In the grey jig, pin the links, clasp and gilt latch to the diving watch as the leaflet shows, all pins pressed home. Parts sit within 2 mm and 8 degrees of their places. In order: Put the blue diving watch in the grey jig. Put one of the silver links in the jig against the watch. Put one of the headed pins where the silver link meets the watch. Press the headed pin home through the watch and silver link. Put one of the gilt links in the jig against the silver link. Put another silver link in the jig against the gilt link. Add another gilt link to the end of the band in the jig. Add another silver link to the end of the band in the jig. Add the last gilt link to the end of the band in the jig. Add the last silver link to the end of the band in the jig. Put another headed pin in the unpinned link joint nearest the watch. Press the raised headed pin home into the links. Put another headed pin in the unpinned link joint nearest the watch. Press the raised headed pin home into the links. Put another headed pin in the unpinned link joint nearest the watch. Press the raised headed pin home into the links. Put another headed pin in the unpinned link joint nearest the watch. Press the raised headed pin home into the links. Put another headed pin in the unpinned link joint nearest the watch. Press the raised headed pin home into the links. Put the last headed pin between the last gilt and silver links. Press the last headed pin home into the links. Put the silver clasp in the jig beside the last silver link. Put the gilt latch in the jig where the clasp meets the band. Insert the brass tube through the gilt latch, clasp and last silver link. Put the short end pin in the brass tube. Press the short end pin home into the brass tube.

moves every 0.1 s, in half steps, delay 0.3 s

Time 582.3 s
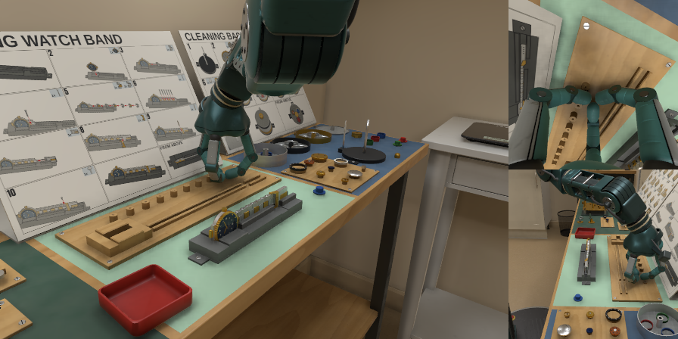C520 R486576426500600500571500429008t500488636i511506636m489506636e507507349

R500506500
hold
Rt500499501
R501502498500498500500
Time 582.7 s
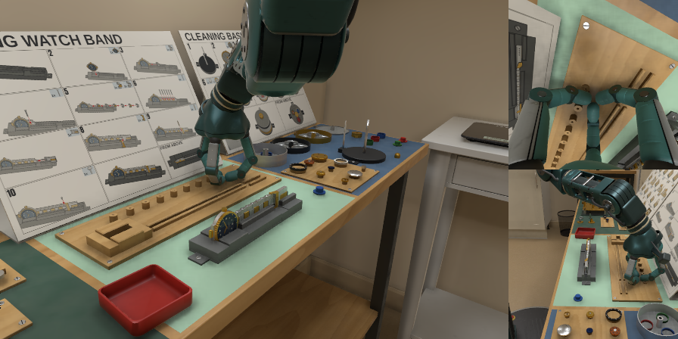C520 R485577426500600500571500429008t500488636i511506636m489506636e507507349

Ri500500501
Rt500498501
hold
Rt500502500i498499500m502499500
Rt500505500i496498500m504498500
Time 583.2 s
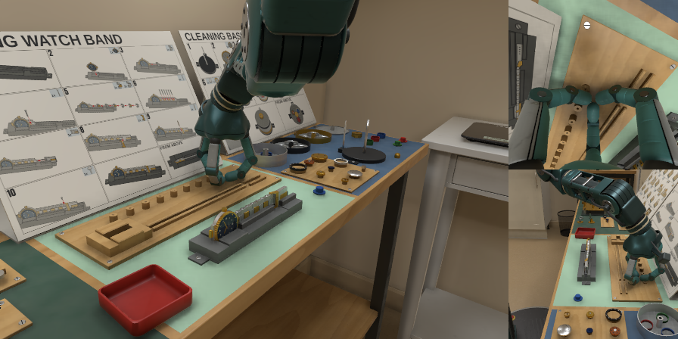C520 R486577426500600500571500430008t500488636i511506636m489506636e507507349

hold
Rt500504500i496498500m504498500
Rt500499500i498499500m501500500
R500504500t500502499i498499498m503498498
Rt500503497i496498496m504497496
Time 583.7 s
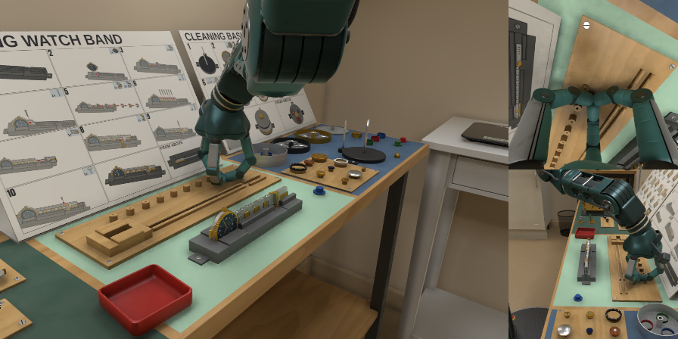C520 R486577426500600500571500430002t500491636i508504636m491505637e507507349

hold
hold
Ri497498498
hold
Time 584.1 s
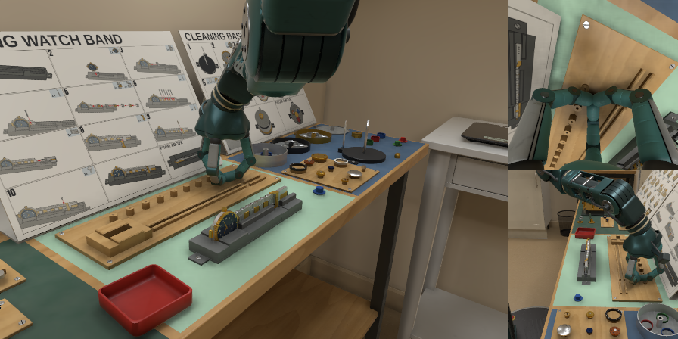C520 R486577426500600500571500430000t500491636i506504635m492505636e507507349

hold
R500500500
R500498500
R500494500t500503499m504498498
R500492500t500502500i499499500m503498499
R500494496i499499499
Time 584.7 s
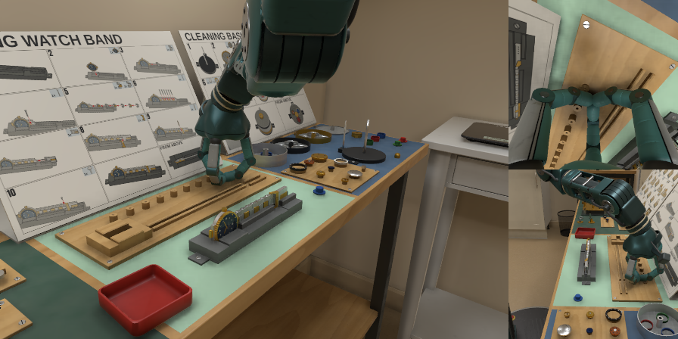C520 R486577426500600500571500430000t500491636i506504635m492505636e507507349

R500498491t500502499m503498498
R500500489
R501500487
R501500487
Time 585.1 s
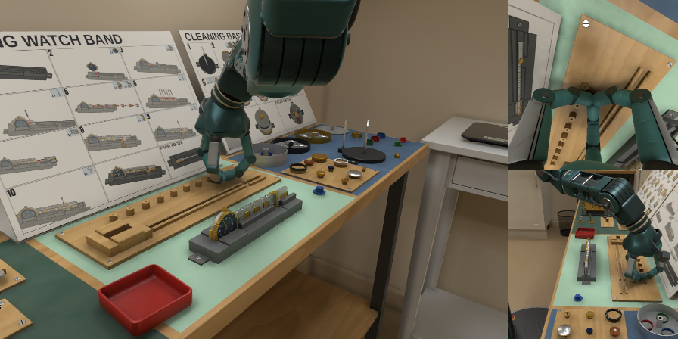C520 R486576425500600500571500430001t500491637i507504636m492505637e507508348

R501500487
R499500487
R499500487
hold
